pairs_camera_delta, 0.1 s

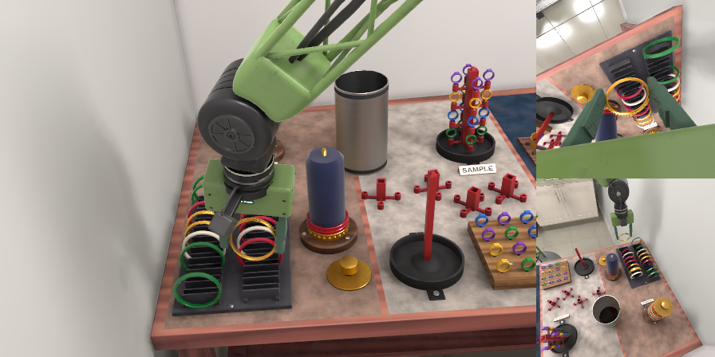R -22 91 829, 2 70 71, -99 -8 10, 68. Base. Camera 1515, -10 -82 -57

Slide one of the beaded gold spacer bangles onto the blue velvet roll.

position x=+0 y=-22 z=-11 rotation rx=-7.0 ry=+1.5 rz=+7.0 grip=-4 | base forward=+0 left=+0 turn_left=+0.0
